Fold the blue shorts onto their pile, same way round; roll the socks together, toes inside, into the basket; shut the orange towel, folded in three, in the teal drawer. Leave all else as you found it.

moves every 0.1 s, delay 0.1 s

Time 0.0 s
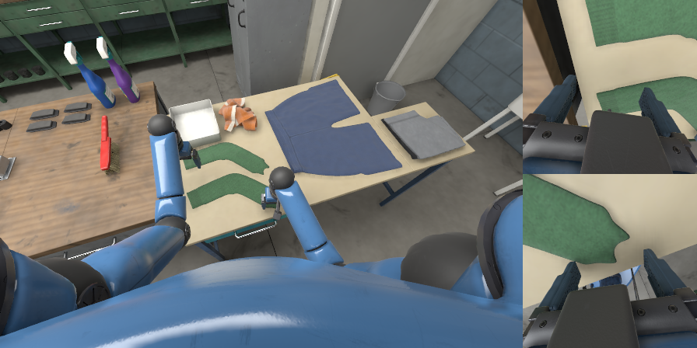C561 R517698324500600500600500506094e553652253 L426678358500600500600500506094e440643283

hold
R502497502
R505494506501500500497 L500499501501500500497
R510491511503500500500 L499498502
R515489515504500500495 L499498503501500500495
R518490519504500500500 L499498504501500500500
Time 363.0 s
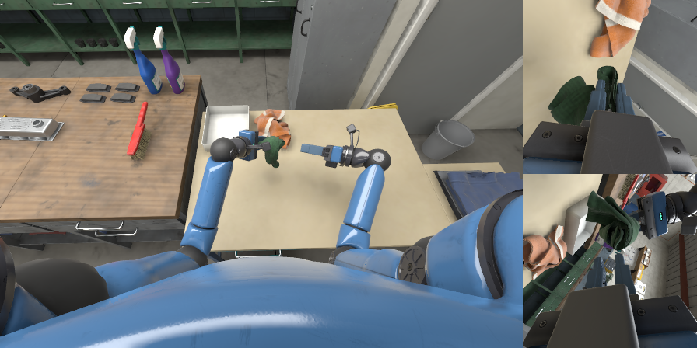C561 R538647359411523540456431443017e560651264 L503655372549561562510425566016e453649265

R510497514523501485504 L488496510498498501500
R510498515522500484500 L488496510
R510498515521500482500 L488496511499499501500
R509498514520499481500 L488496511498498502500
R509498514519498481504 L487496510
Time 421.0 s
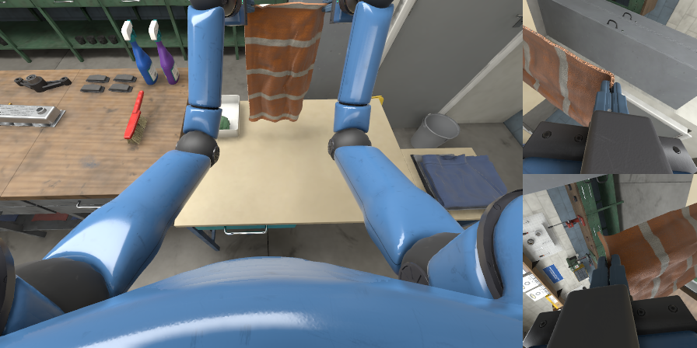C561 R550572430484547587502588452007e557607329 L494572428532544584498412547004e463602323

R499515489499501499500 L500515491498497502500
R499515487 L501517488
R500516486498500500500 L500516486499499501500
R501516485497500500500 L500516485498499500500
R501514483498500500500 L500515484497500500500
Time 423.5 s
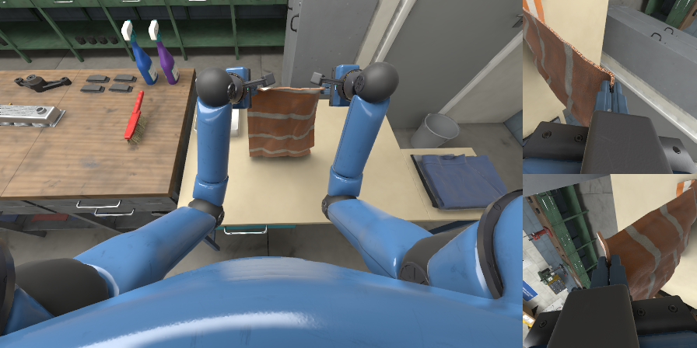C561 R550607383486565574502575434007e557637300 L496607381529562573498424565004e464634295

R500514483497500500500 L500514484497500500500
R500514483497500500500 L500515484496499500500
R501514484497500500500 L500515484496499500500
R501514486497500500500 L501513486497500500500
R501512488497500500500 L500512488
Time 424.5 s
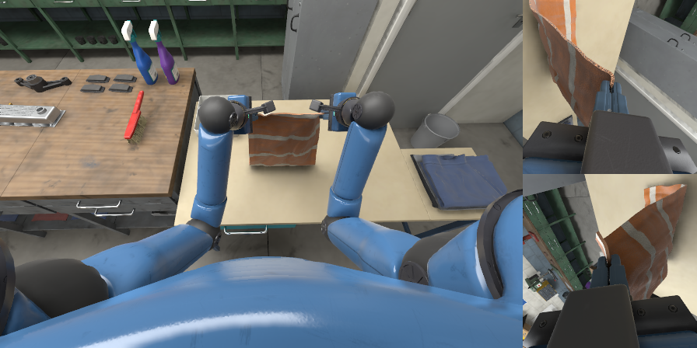C561 R551619370486571569502569428007e556644287 L496619369529568567498430571004e461642283

hold
hold
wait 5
R500502497 L499502497
R500505494499500500500 L499505494499500500500
R501508491 L500508491498500500500
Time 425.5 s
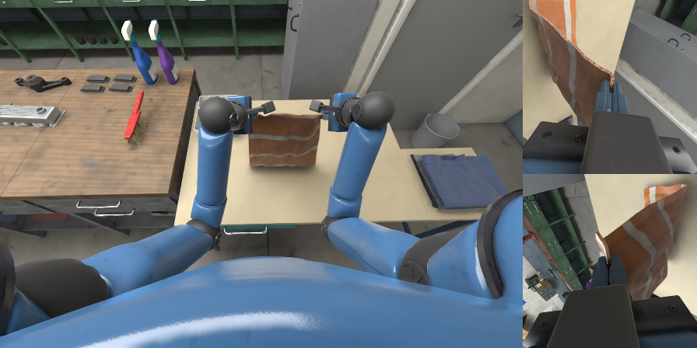C561 R551619370486571569502569428007e556644286 L496619368529568567498430572004e461642283

R501510489498500500500 L500511489497500500500
R501513486497500500500 L500514487497500500500
R501515485497500499500 L500515485497500500500
R501516485497500499500 L500516484497499500500
R500515484497500500500 L500516484497499500500
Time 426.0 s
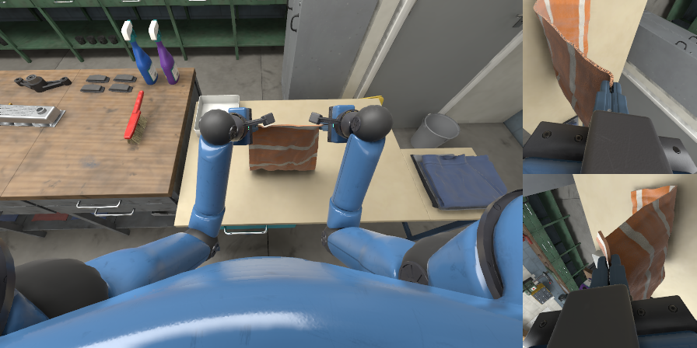C561 R551626364486574566502566425007e556647279 L496626362530571564498433575004e459645276

R501515484497500500500 L500516485497500500500
R501516485497500500500 L500516485496500500500
R501516485497500500500 L500516485496500500500
R501516484497500500500 L500516485497500500500
R501516484496500500500 L500516484497500501500
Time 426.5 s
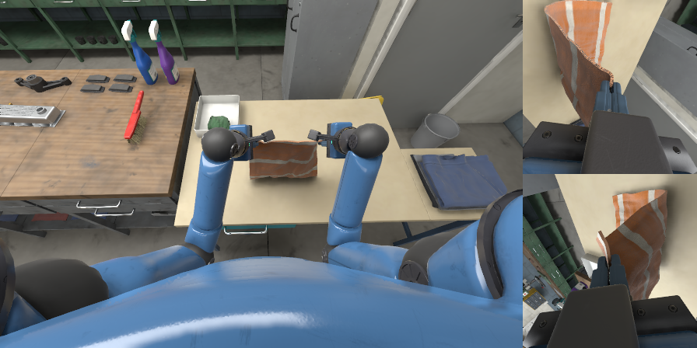C561 R551635355486578562502562422007e555650268 L496635354529575560497438578004e456648268

R501516484496500500500 L500516484496500501500
R501516484496500500500 L500516484496500500500
R501516484496500500500 L500516484495500500500
R501516484496500500500 L501516484495500500500
R501516484496500500500 L501516484496500500500
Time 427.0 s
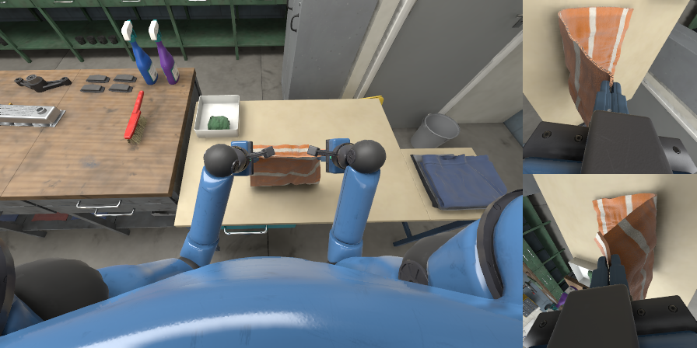C561 R551644347486582556502557418007e555652257 L496644345529579554498444583004e453650259

R501516485496500500500 L500516484496500500500
R501516485495500500500 L500516485496500500500
R500516485495500500500 L500517485495500500500
R500517486495500499500 L500518486495499500500
R501518487495500499500 L500518487495499500500
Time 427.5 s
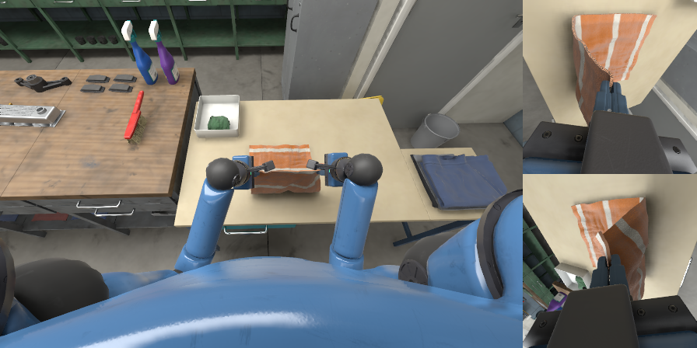C561 R552653338486586549502550413007e554652247 L497653337530582548498450587004e450652251

R501518487494500500500 L500518487494500500500
R501517489495500500500 L500516489494500500500
R501515491495500500500 L500515491495500500500
R501511493496500500500 L500511493496500500500
R500507495 L500507496
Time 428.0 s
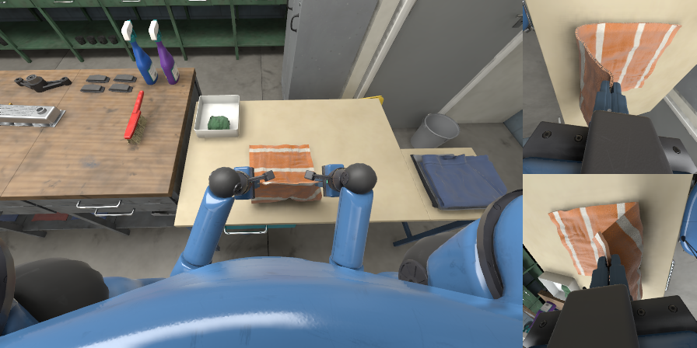C561 R552663332487590541503541409007e553651240 L497663330530587540497459591004e447652246

R500504498499500500500 L499504498
L499502499499500500500
hold
hold
hold
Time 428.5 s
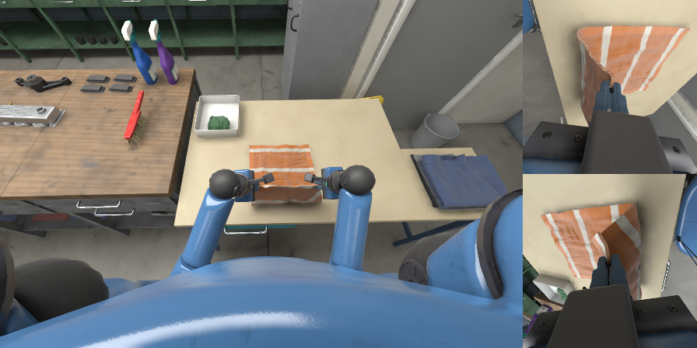C561 R552665331487591539503539408007e553651239 L497665329530587538497461592004e447652245

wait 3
R500501501499500500500 L500501501499500501500
R500503503497500500500 L499504503497500501500
R500506505495500499500 L499507506496500501500
R499508508494501499500 L499509508495500500500
R499510509493501499500 L499510509493500501500
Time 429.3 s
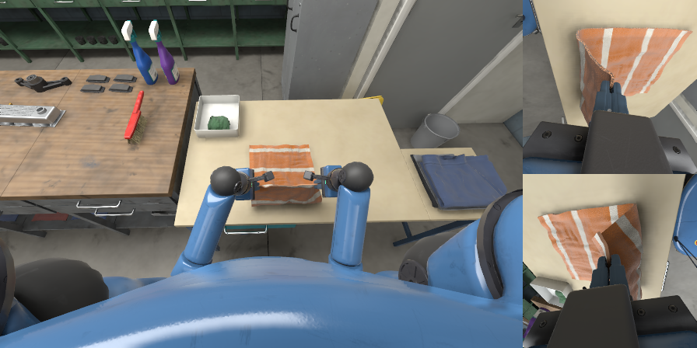C561 R552667332487593535503536407007e553652242 L497667330529589535497464593004e448652247

R499511510493500499500 L499511510492499501500
R499510511493500499500 L499510511493499501500
R500510511493500500500 L499510512493500501500
R500509512493500500500 L499510512493500501500
R499509513493500499500 L499509513493500501500
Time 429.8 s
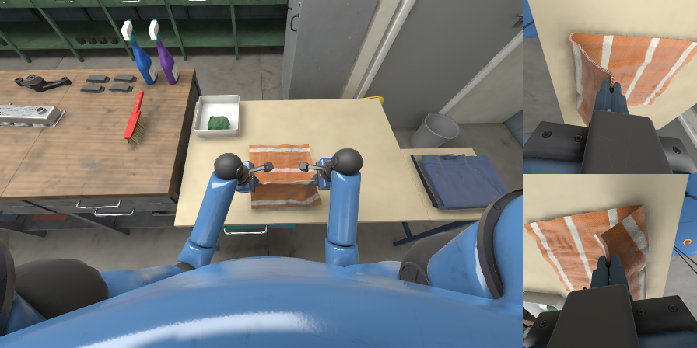C561 R551673338489597522503523403007e554652253 L496672336528593523497477597004e451651256

R499509513493500499500 L499509513493500501500
R499509513493500499500 L499509513493500501500
R499509512493500499500 L498509512493499502500
R500509511494500499500 L498510511493499502500
R500510510494501499500 L499511510494500501500
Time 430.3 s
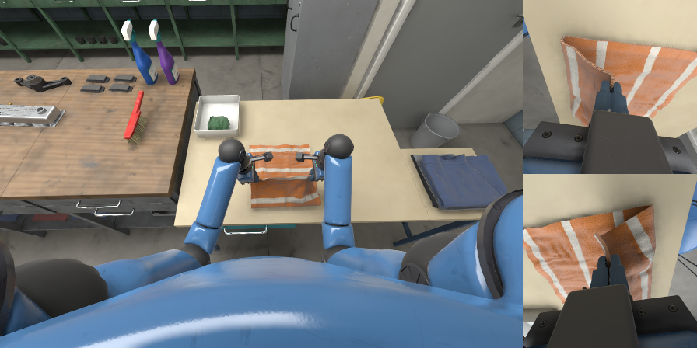C561 R551678345491599509503509400007e554651266 L496678343526596510497490599004e455649267

R500511510494501500500 L500511510494500501500
R499512510494500500500 L499512510494500501500
R499513509494500500500 L499513509494500501500
R500513509494500500500 L499513509494500501500
R500513508494500500500 L499513508493500501500
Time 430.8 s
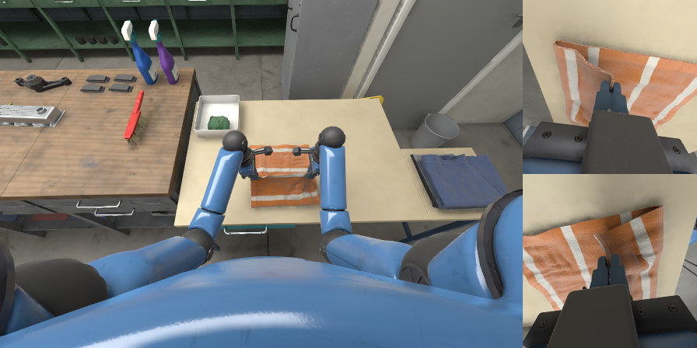C561 R551685351491600497503497400006e554648275 L496685349524597499497502600004e457646276

R499514507494500500500 L499514507493500501500
R499514507494500499500 L499514506494500501500
R500514506495500499500 L499514506495500501500
R500514505495500499500 L499515505495500501500
R500513504495500499500 L499513504496500501500
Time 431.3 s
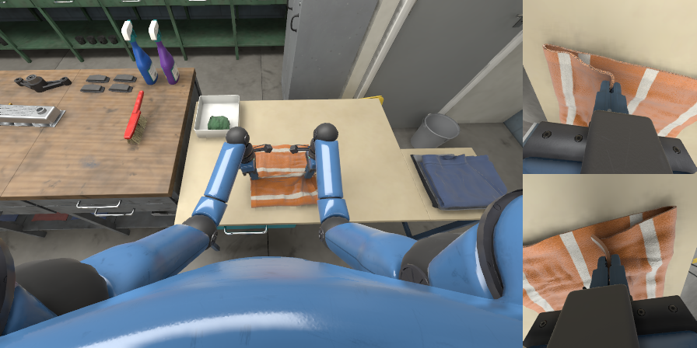C561 R550693355492599486503486401006e554646284 L495693353523597487497514599004e459642284

R499512503496500499500 L499512503496500501500
R500509502 L499509502497500501500
R500506501498500500500 L499506501498500501500
R500502500
hold
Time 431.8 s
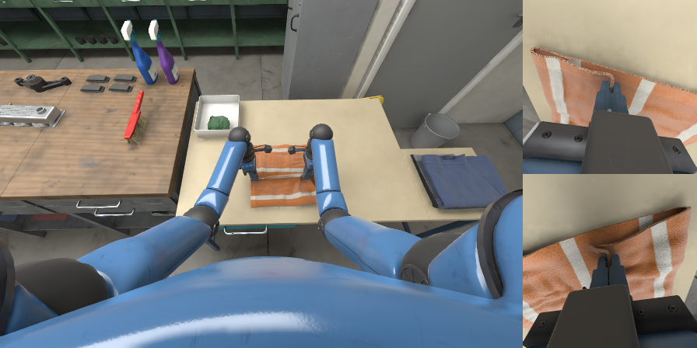C561 R550699356493597479503479402006e554643288 L495699355521596481497520598004e460639289

hold
hold
R501499501500500500504 L500500501499500500510
R501499503500500500514 L499499502499500500516
R501499504 L499498503
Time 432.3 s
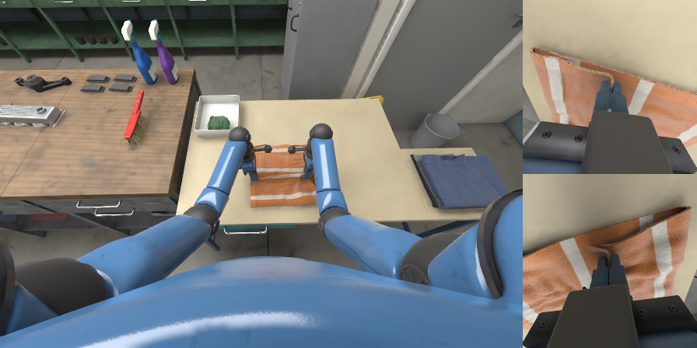C561 R550699357493597479503479402006e554643289 L495699355521596480497521598004e460638290

R501499503500500500524 L499498504500500500526
R500498503 L499498504
R500498503500500500510 L499498503500500500519
R500498503 L500499503
R500498503 L500499503
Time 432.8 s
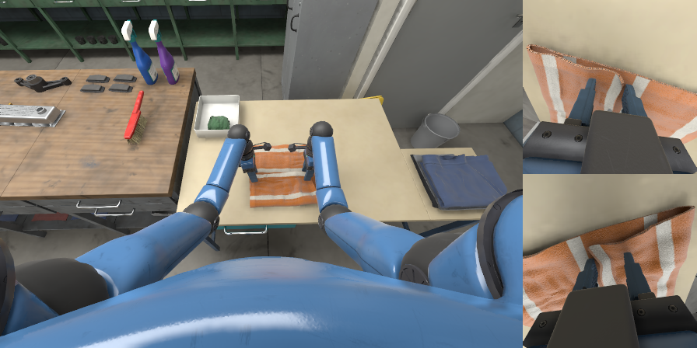C561 R550698358493597479503479402040e554642291 L494698357521596480497521598041e460637292

R501496503501500500500 L500496503501500500500
R501493502503500500500 L500492502503501501500
R502489503504500500500 L500488503504501501500
R502485505505500500504 L500485504505500501504
R503483508506500501500 L500484507506500502500
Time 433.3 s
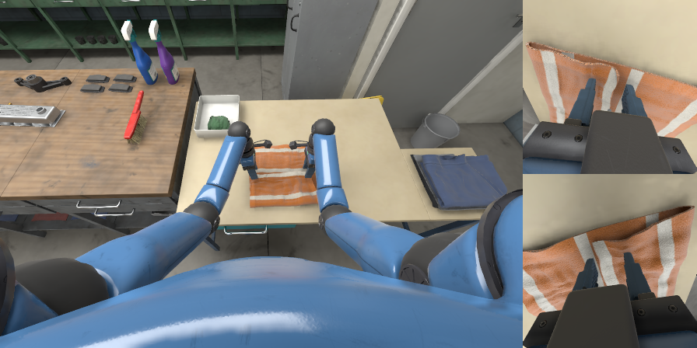C561 R551694361493598483503483401040e554642291 L494694359520597484497517599041e460637292

R503483509507500501505 L500483510506500502505
R503484511508500501500 L500483512507500501500
R504486513509500501500 L500486513509500502507
R504487515509500501500 L500487514509500502500
R503487516509499501503 L500487516509500501500
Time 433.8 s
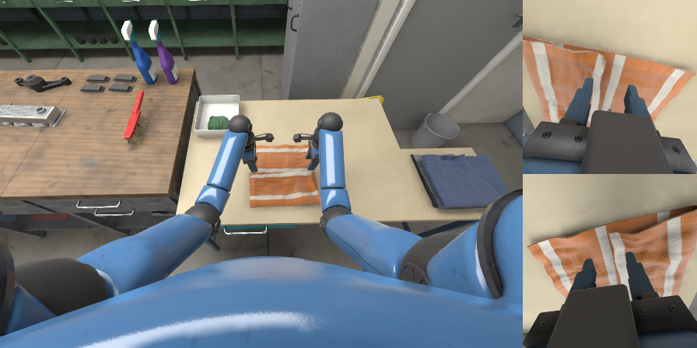C561 R553686367491600498503499400045e555643289 L494686365517599498497502600048e461638290

R503488519510499501500 L500488519510500501500
R504490520510500501500 L500490520510500502500
R504491520509500501500 L500491520509500502500
R503493518508500501500 L500493518508500501503
R502495514506500500500 L500496513506500501500
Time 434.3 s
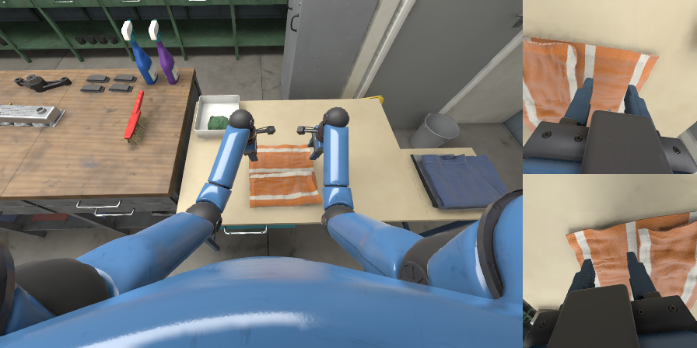C561 R555680377490598516504516401048e556643290 L494680376514598516497485599048e462637291

R501497509504500500500 L500497509504500501500
R500498505 L500498505
hold
hold
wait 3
R500499502499500500500 L500499502499500500500
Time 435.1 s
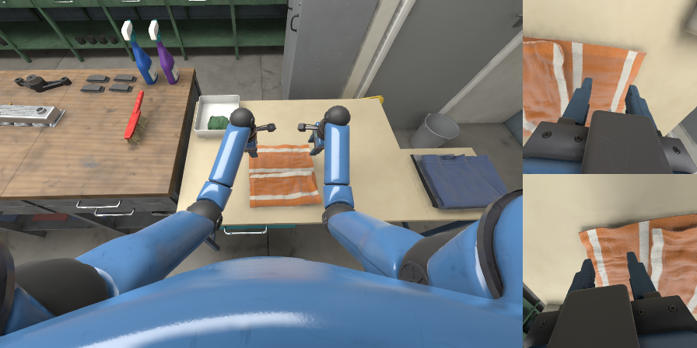C561 R556679381489597520503521402048e557642291 L494679379513597520497480598051e462636292

R500498505498500500500 L500498505498500500500
R500498508496501500500 L499497509497500500500
R499497511495501499500 L499497512496500500497
R499496514494500499500 L499496515496500501500
R499495515494500499500 L499495517495500501500
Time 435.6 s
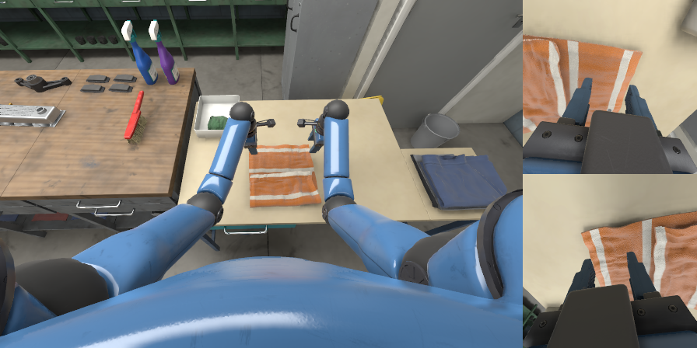C561 R555678384490598515503516401048e557639298 L494678383513598516497484599051e463632298

R500494515493500499500 L499495517495500501500
R500495515493500499500 L499495517495500501500
R499495515494500499500 L499495517495500500500
R498495515494500499497 L499494517495500500500
R499495514494500499500 L499495515495500501500
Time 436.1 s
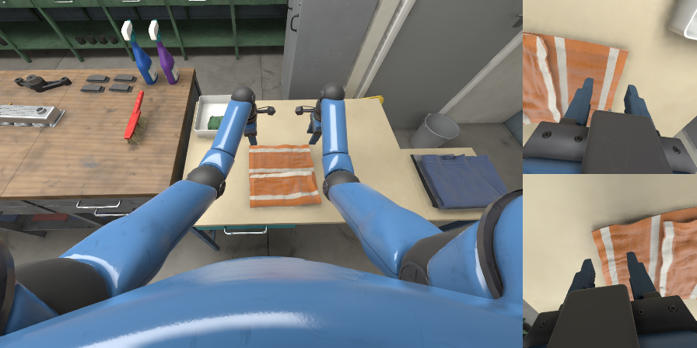C561 R555675393492600502503503400048e557628312 L494676392512599506498494600048e465619312

R500495512495500499500 L500495513496500501500
R500496509496500499500 L500496509497500500500
R500497505 L499497506498500500500
R499498502499500500500
L500499500
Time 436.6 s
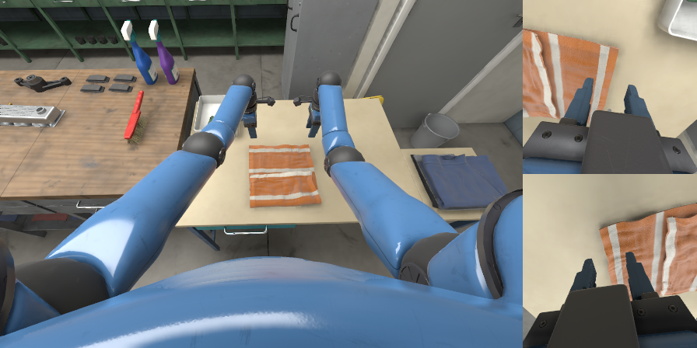C561 R555673398493600493503494400045e556616322 L494674399511599499498502600048e467601323

hold
hold
hold
R501504500e500505500 L500504500e500504500
R501511499e500512500 L500511500e500511500
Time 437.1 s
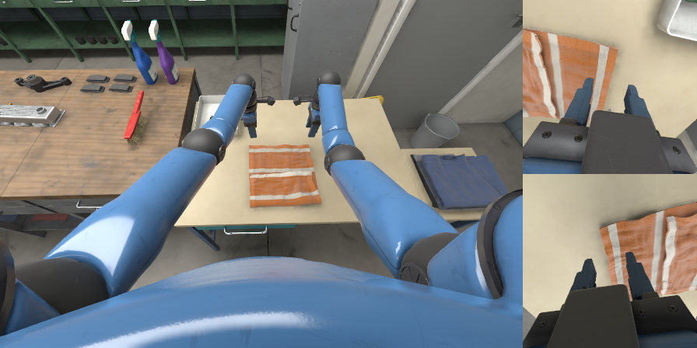C561 R555673399493600493503493400045e556615323 L494674399511599499498501600048e467600324

R500518499e500518500 L500518500e500517500
R500524500e500520500 L500524500e500516502
R500525500e500520500 L500525500e501515503
R500521500e500519500 L500521500e500517501
R500518500e500519500 L500518500e500519500
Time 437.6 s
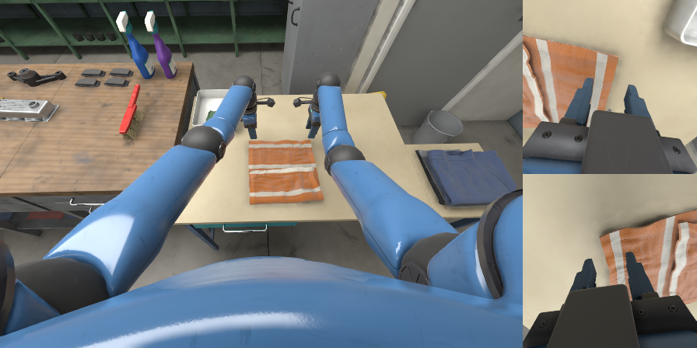C561 R555675399493600493503493400045e556615323 L494676399511599499498502600048e467598324

R500517500e500519500 L500517500e500520500
R500518500e500520500 L500518500e500521500
R500520500e500521500 L500521500e500521500
R500520500e500521500 L500521499e500522500
R500516500e500520500 L500516500e499524498
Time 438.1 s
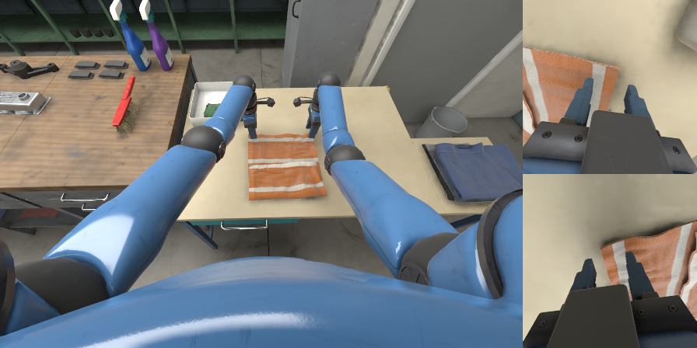C561 R555675399493600493503493400045e556614323 L494675399511599499498502600048e468597324

R500508499e500516500 L500508500e499520498
L500502499
hold
hold
hold
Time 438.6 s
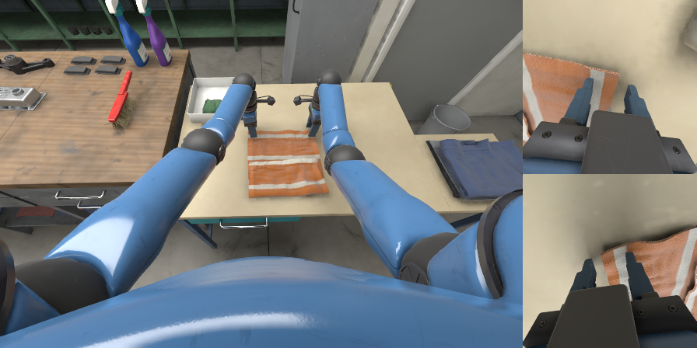C561 R555673399493600493503493400045e556616323 L494673399511599499498502600048e467600324

hold
R500505500 L500504499
R499508499 L500507498
R500506499 L500505498
R500502499
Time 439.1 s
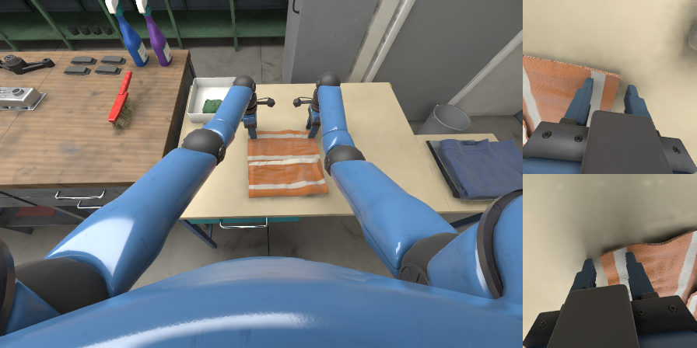C561 R555675398493600493503493400045e556616323 L494675398511599499498502600048e467600323

hold
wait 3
R500501500 L500501500
R500502500 L500502500
R500502500 L500502500
R500502499
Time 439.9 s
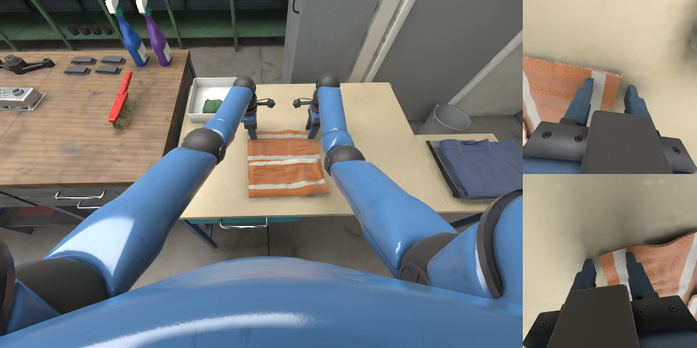C561 R555676398493600493503493400045e556616323 L494676398511599499498502600048e467600324

R500502499 L500501500
L500502500
R500502500
R500503500500500500495 L500502499500500500493
R500503499
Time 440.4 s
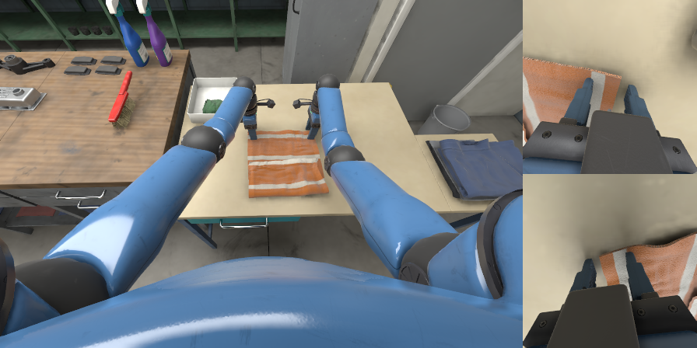C561 R555677399493600493503493400045e556616323 L494676399511599499498502600048e468599325

R500503498500500500491 L501503499500500500488
L501502499
R499503498499500500485 L500502499500500500493
R499503498 L500503498
R500503498499500500492 L500503499500499500496
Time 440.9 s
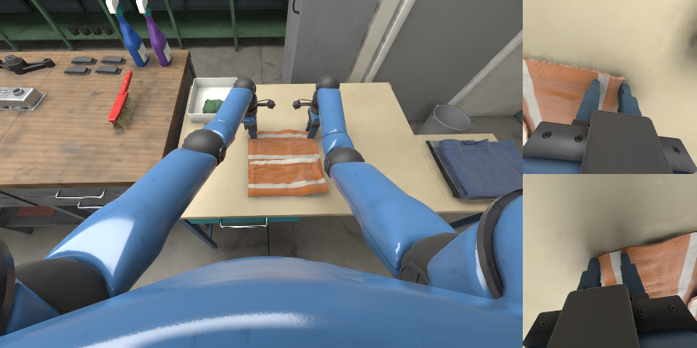C561 R555677398494600494503494400031e556617322 L494676398510599498498502600029e468601324

R500503498 L501504499
R500503499500501501496 L501504499500500500494
R500503498 L500504498
R500503498500500500494 L500504498500500500495
R500503498
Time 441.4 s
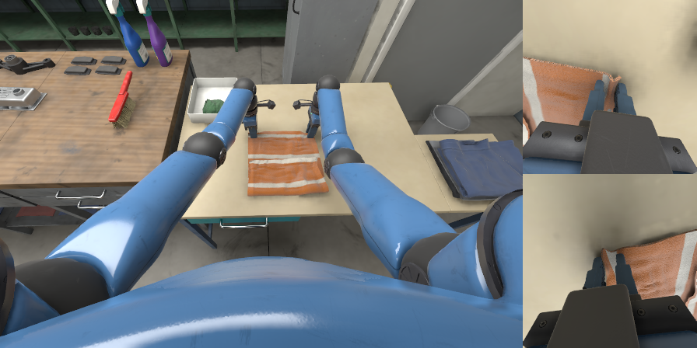C561 R555677397493600493502493400019e556618322 L494677397510599499497502600019e467603323

R500504499500500500495 L500504499500500499496
R500504498 L500504498
R500504498500500500497 L500504498500500500496
L500504498
R500504498 L500504498
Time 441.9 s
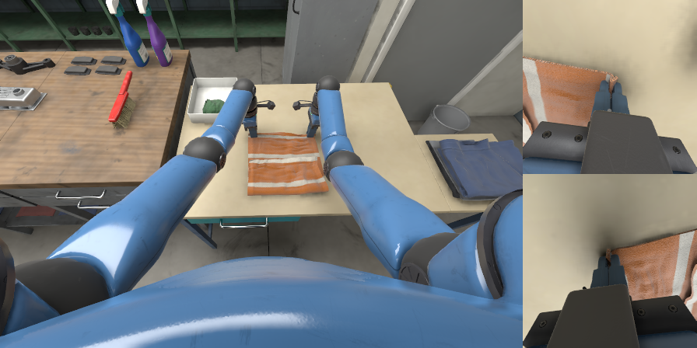C561 R555677397494600494502494400005e556619321 L494677397511599499497502600006e467605322

hold
R500504497 L500504498
L500504498500500500490
hold
hold
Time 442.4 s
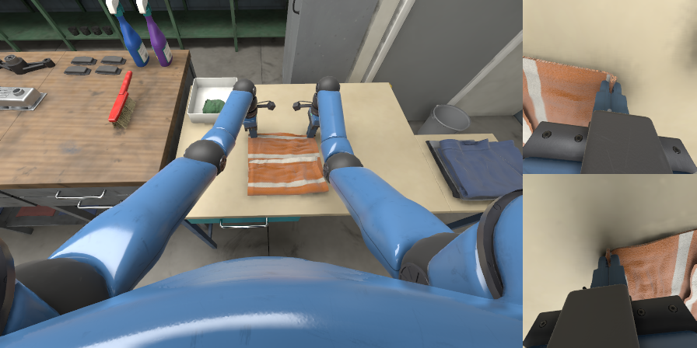C561 R555677396494600494502494400005e556620320 L494676396511599499497501600005e467607320

hold
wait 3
R501501498500500501500 L500502498
R501499497502500501500 L500499497501500500500
R500495496504500500500 L500495496503500500500
R500490495506500500500 L500491494504501500500
